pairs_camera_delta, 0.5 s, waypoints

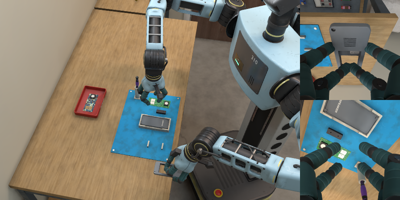R 9 -9 1312, -3 58 81, -95 24 -20, 26, tips 18 -21 131, 19 21 131, -19 21 131, -19 -21 131. L 74 231 1116, -40 50 77, -19 77 -61, 41, tips 19 28 130, 19 -29 131, -19 -4 130, -19 5 130. Base. Camera 1135, 0 -62 -79

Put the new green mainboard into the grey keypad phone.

R: position x=+57 y=-13 z=+56 rotation rx=+4.5 ry=-35.7 rz=-40.6 grip=-1 index index_x=+0 index_y=+0 index_z=+0 ring ring_x=+0 ring_y=+1 ring_z=+0 | L: position x=+0 y=+0 z=+0 rotation rx=-0.1 ry=+0.0 rz=+0.0 grip=-15 thumb thumb_x=+0 thumb_y=-26 thumb_z=-9 index index_x=-1 index_y=+41 index_z=-20 middle middle_x=+0 middle_y=+33 middle_z=-26 ring ring_x=+0 ring_y=-34 ring_z=-26
